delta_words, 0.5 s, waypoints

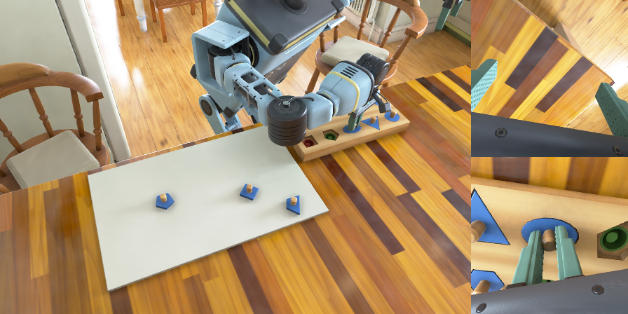R 371 799 856, 0 100 1, -73 0 -68, 15. L 705 609 1169, 0 100 0, 68 0 73, 110. Base. Camera 853, 0 74 67, 100 0 0

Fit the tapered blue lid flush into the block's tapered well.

R up 1 open 13 B500500500
